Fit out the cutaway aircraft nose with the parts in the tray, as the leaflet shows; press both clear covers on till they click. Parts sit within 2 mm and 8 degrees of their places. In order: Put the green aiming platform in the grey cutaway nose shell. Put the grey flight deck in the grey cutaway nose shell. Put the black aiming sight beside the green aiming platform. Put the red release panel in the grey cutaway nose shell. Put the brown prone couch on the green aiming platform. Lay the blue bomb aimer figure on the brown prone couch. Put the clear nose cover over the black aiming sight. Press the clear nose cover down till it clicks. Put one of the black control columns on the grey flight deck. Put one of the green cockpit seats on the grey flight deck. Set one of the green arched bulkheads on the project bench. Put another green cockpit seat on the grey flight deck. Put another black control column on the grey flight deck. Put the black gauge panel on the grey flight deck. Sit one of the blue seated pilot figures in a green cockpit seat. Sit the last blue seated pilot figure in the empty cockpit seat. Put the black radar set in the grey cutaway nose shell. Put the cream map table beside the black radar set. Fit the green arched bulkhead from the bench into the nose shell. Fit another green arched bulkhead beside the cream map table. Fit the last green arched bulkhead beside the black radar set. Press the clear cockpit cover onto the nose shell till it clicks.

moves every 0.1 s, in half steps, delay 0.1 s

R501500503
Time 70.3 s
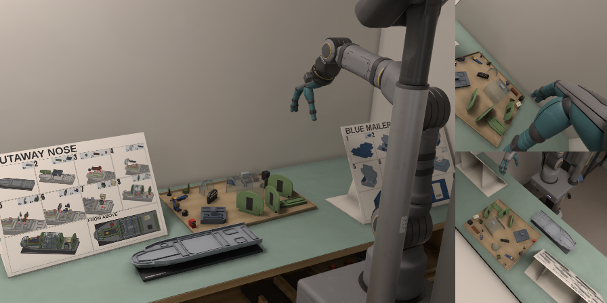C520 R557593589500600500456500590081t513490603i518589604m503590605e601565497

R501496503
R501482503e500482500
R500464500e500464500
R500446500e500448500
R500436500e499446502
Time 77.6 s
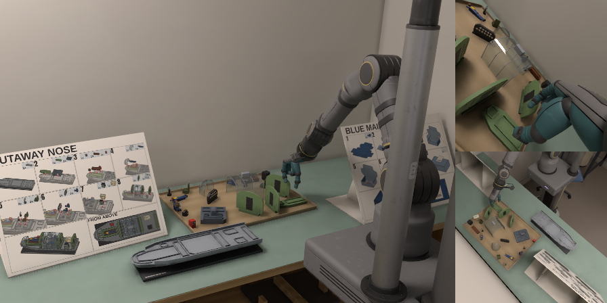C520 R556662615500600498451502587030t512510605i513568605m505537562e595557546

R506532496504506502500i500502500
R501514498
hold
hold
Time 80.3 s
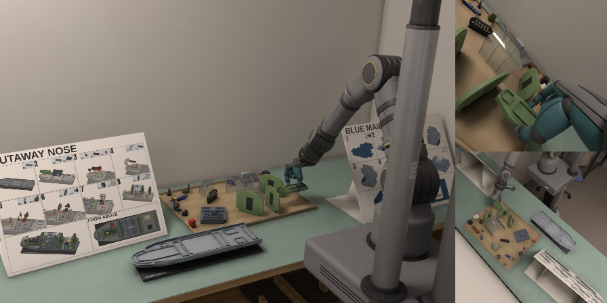C520 R557658615500600500454500589022t513515604i513563605m505537555e595555543

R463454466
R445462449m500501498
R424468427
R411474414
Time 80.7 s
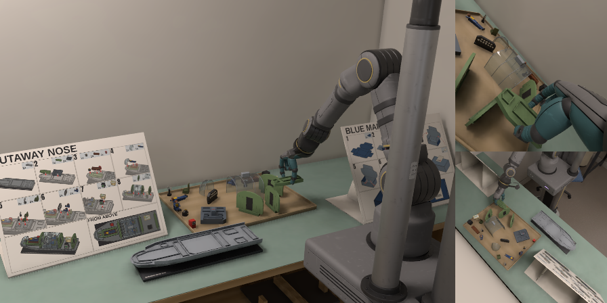C520 R549651607500600500454500589023t513515604i513563605m505538553e587551532

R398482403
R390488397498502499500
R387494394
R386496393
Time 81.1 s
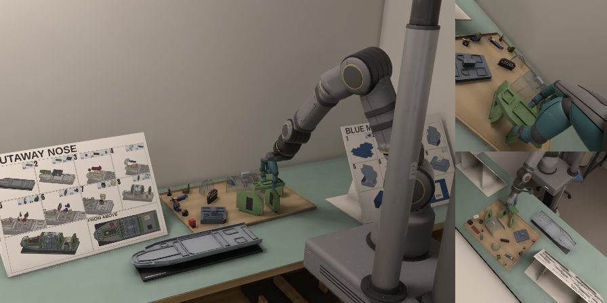C520 R531648590501600499455501589023t513515604i513563605m505538552e574551516

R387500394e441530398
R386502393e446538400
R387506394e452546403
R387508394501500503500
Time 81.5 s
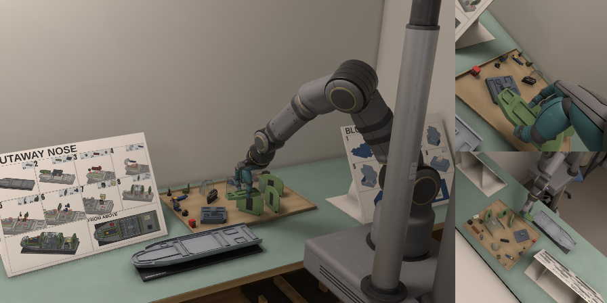C520 R509649569501600500455501589023t513515604i513563605m505538552e564557498

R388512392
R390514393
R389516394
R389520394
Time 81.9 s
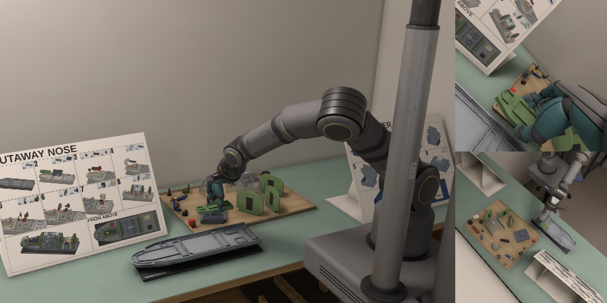C520 R492651553500600500455500589023t513515604i513563605m505538552e557568483

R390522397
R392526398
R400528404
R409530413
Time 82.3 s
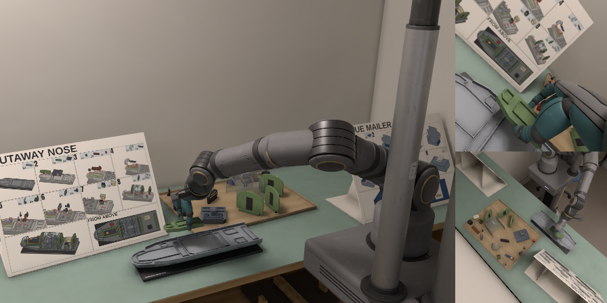C520 R471656533500600500455500589023t513515604i513563605m505538552e552581477

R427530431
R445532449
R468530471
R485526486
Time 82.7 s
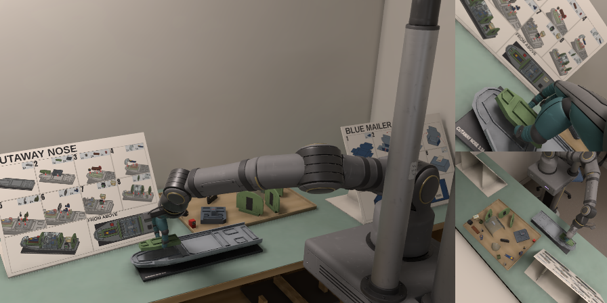C520 R462662524500600500455500589023t513515604i513563605m505538552e548592477

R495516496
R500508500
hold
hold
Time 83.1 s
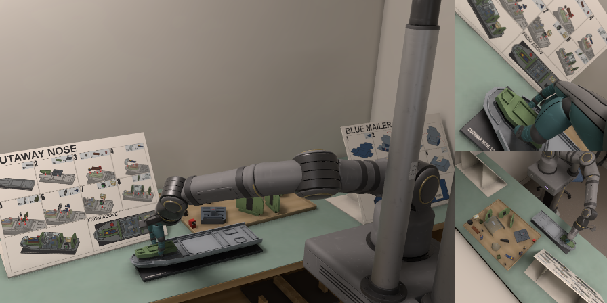C520 R461663524500600500455500589023t513515604i513563605m505538552e547593477

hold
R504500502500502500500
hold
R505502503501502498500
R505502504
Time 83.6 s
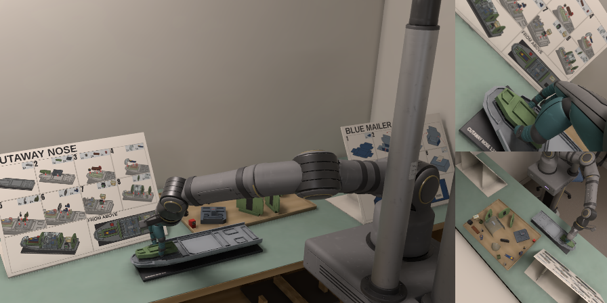C520 R462664524500600500456500590023t513515604i513563605m505538552e547593477

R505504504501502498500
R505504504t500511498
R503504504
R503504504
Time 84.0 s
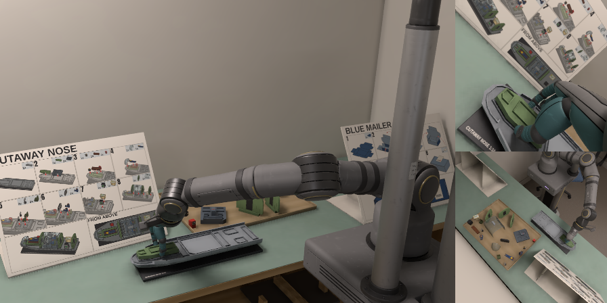C520 R462664524501600501457500590023t513516604i513563605m505538552e547594477

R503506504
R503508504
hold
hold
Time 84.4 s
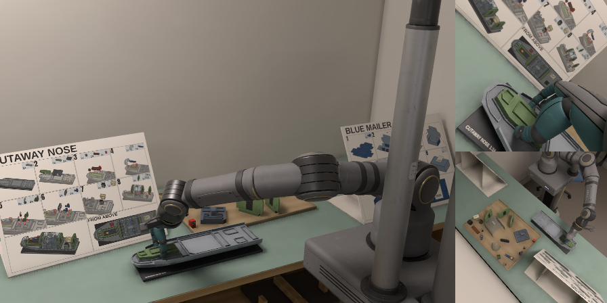C520 R462665524501600501457500590023t512516604i513563605m505538552e547594477

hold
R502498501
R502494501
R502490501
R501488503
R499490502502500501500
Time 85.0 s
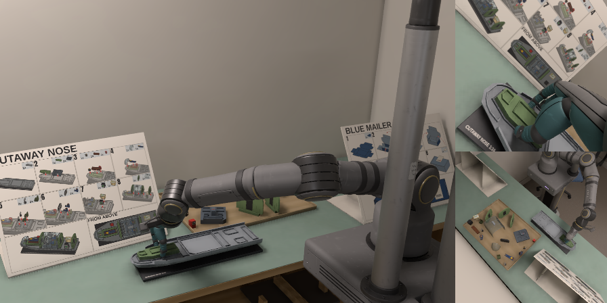C520 R463664524501600501457500590023t512516604i513563605m505538552e547594477

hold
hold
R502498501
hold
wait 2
